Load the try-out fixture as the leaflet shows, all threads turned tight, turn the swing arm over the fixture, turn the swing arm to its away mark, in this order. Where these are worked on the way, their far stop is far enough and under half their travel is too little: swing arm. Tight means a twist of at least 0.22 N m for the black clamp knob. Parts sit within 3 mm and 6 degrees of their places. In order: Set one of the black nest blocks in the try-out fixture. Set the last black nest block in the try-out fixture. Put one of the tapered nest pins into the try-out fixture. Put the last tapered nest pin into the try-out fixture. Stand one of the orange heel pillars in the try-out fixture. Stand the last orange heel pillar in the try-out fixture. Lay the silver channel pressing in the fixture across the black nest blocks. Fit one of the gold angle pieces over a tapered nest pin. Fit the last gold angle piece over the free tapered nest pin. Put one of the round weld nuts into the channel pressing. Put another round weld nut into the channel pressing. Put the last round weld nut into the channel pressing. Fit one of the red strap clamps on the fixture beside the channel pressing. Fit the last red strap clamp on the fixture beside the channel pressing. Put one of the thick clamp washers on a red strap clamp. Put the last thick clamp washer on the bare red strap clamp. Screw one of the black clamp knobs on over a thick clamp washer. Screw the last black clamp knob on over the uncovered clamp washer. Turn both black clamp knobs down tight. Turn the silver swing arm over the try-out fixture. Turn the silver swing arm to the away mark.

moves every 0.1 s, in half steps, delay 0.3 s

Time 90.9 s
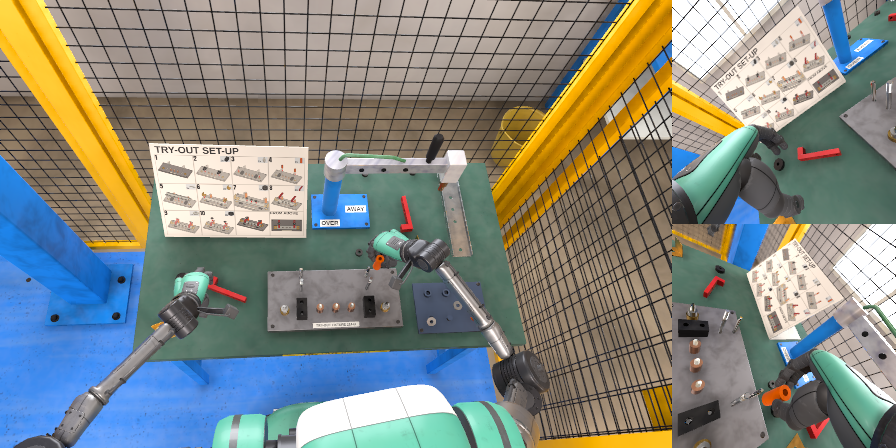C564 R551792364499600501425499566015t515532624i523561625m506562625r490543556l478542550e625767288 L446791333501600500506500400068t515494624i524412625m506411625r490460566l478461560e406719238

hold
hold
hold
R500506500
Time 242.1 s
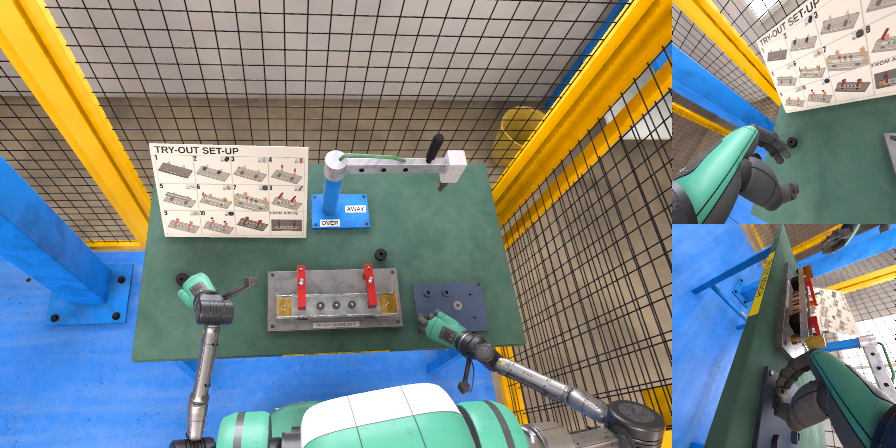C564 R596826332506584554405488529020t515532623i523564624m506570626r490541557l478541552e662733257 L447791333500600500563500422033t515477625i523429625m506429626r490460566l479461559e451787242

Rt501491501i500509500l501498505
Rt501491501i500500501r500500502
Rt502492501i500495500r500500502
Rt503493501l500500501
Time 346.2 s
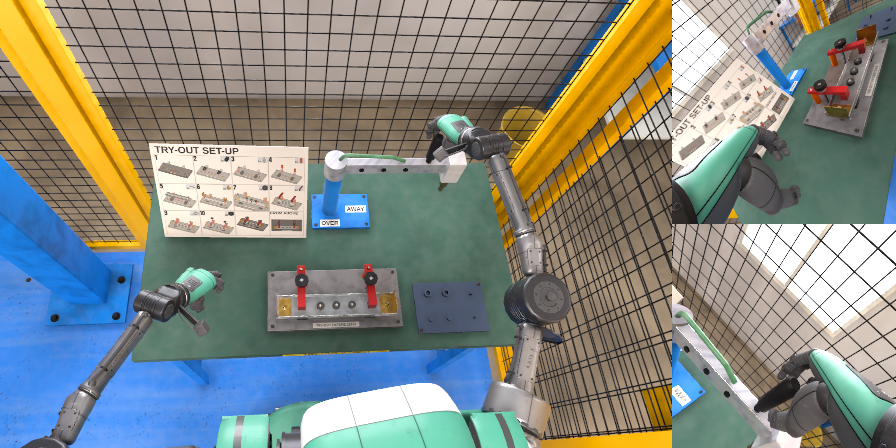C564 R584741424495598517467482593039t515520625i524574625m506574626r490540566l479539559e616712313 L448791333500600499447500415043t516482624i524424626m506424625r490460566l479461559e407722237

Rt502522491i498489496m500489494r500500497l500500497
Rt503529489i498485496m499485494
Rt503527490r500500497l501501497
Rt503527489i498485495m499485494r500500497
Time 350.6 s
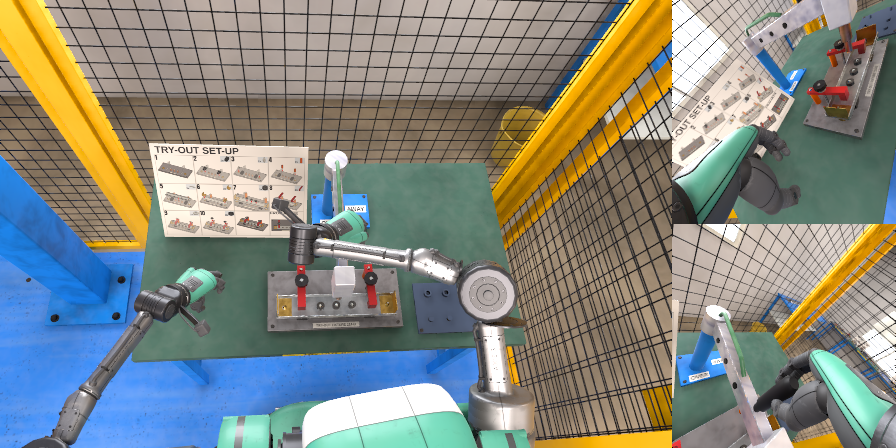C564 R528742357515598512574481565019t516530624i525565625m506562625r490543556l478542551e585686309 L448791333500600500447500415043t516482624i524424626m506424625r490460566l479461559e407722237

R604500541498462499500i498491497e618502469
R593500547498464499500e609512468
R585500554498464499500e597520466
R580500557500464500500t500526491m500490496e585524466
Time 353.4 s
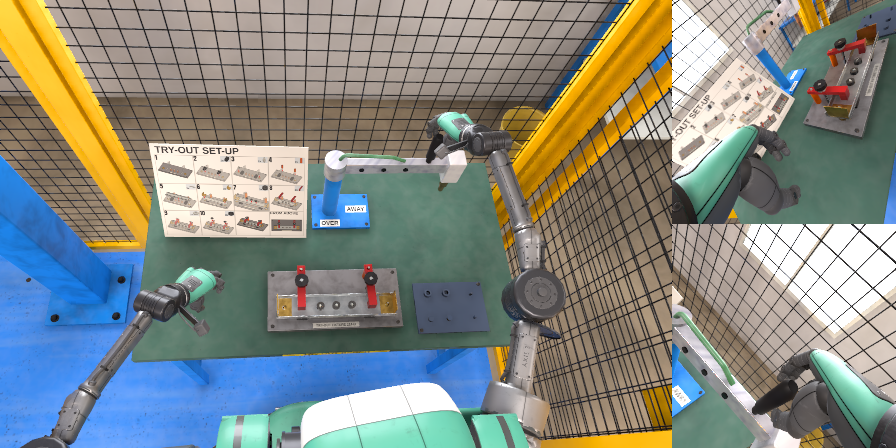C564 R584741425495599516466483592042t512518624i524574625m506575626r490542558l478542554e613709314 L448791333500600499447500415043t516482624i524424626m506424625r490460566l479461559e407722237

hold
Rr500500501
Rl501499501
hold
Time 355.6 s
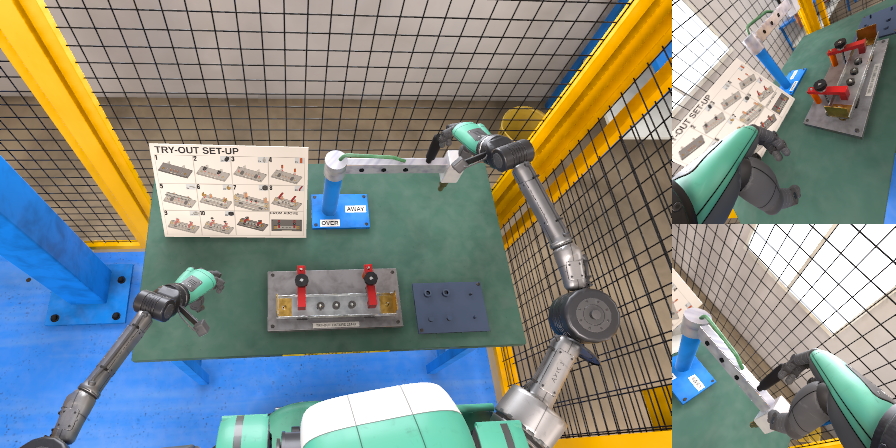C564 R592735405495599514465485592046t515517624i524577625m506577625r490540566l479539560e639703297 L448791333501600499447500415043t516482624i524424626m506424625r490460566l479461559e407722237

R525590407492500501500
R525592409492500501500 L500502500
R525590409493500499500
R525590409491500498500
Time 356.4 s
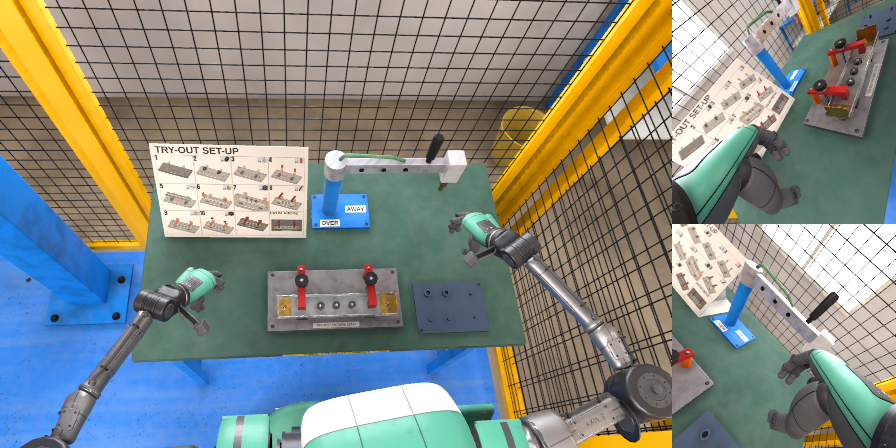C564 R603769367495600505465493594046t515517624i524577625m506577625r490540566l479539560e659716270 L448791333501600499447500415043t516482624i524424626m506424625r490460566l479461559e407721237

R525558438494500495500
R513534465
R503514490498500499500
hold
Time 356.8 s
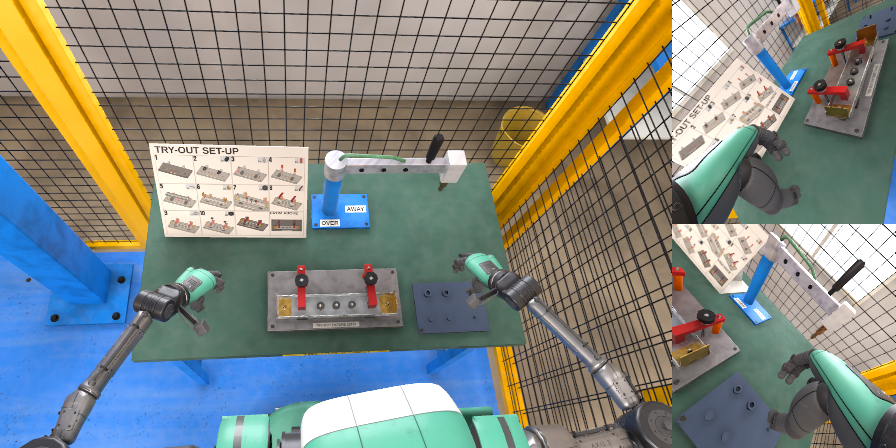C564 R609786348498600501465498594046t515517624i524577625m506577625r490540566l479539560e663722254 L448791333501600499447500415043t516482624i524424626m506424625r490460566l479461559e407721238

hold
R500500500
hold
hold
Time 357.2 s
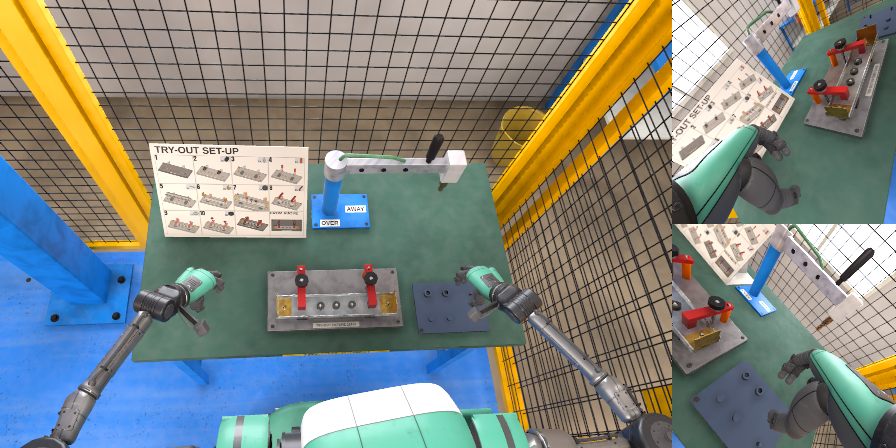C564 R611791343500600500465500594046t515517624i524577625m506577625r490540566l479539560e664723251 L448791333500600499447500415043t516482624i524424626m506424625r490460566l479461559e407721237

hold
hold
hold
hold
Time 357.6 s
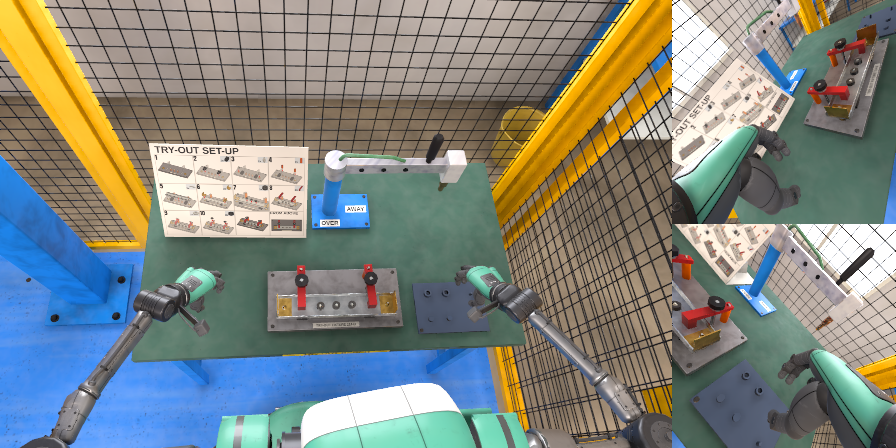C564 R611790343500600500465500594046t515517624i524577625m506577625r490540566l479539560e664723251 L448791333500600499447500415043t516482624i524424626m506424625r490460566l479461559e407721237

hold
hold
hold
hold
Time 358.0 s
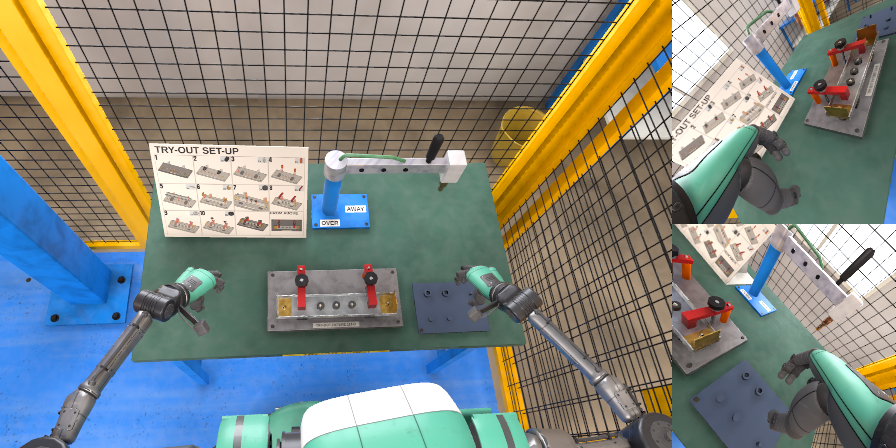C564 R611790343500600499465500594046t515517624i524577625m506577625r490540566l479539560e664723251 L448791333500600499447500415043t516482624i524424626m506424625r490460566l479461559e407721237

hold
hold
hold
hold
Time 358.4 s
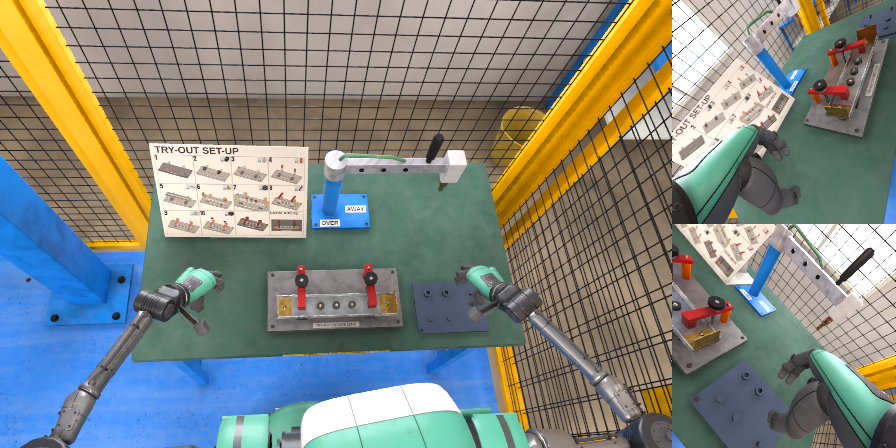C564 R611790343500600499465500594046t515517624i524577625m506577625r490540566l479539560e664723251 L448791333500600499447500415043t516482624i524424626m506424625r490460566l479461559e407721237

done
